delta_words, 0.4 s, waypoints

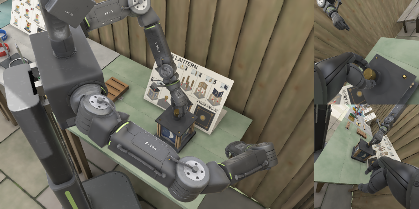R 285 966 548, 0 100 0, -44 0 90, 18, tips 12 17 105, 13 61 105, 5 36 62, -8 33 55, -18 33 50. L 98 1027 830, 0 100 -1, -59 0 80, 35, tips 12 -16 105, 20 -63 105, 5 -63 105, -8 -33 55, -18 -33 49. Base. Camera 2020, 1 76 65, 100 -1 0

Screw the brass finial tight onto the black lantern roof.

R near 1 close 1t500500500i500500500m500500500l500500500 L right 1 up 1 near 1 ccw 29 open 1t501500500i500500500m500500500r500500500l500500500 B500500500
